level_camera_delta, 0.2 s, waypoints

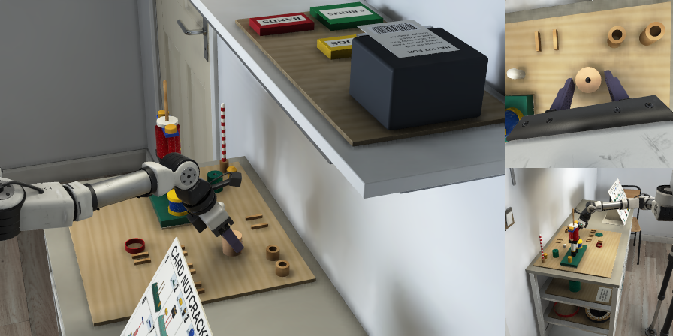R -52 1001 1517, 44 87 23, 46 1 -89, 56. Base. Camera 1044, 0 48 88, 100 1 0

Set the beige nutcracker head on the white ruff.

R500502500500500500483 B500500500
